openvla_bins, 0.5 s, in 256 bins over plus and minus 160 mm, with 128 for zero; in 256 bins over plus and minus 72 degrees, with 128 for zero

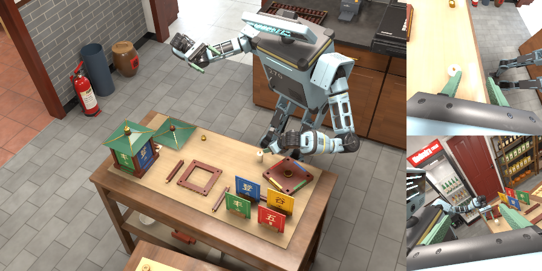R 33 -349 1904, 74 55 -38, -65 72 -22, 110. L 335 60 2010, -35 19 92, 76 -51 40, 56. Base. Camera 1609, -9 -69 -72

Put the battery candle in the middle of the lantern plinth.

128 128 128 128 128 128 255 122 136 111 125 109 107 130 128 128 128
